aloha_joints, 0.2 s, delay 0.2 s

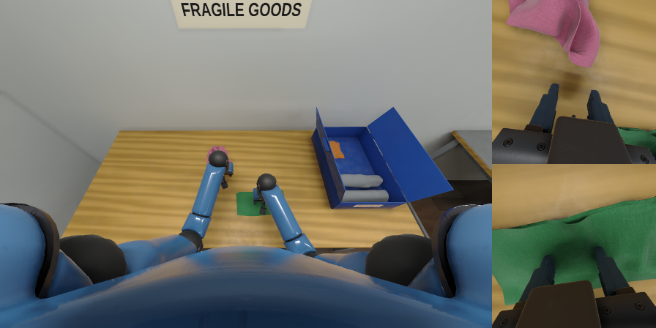R joints -24 -4 105 0 -100 21, 383 -83 16, 1 0 -100, 5 -100 0, 60. L joints -16 7 101 -4 -94 15, 513 107 73, 25 0 -97, 0 -100 0, 44. Torso joints 718. Base. Head 0 58. Camera 99 0 830, 53 0 -85, 0 -100 0
[-0.278, 0.119, 1.764, -0.064, -1.643, 0.261, 0.47, -0.418, -0.072, 1.825, -0.007, -1.747, 0.363, 0.64, 0.718, 0.000, 0.000, 0.000, -0.001, 1.011]

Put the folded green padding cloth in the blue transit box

[-0.277, 0.120, 1.763, -0.064, -1.643, 0.261, 0.47, -0.417, -0.072, 1.813, -0.007, -1.736, 0.363, 0.64, 0.718, 0.000, 0.000, 0.000, -0.001, 1.011]
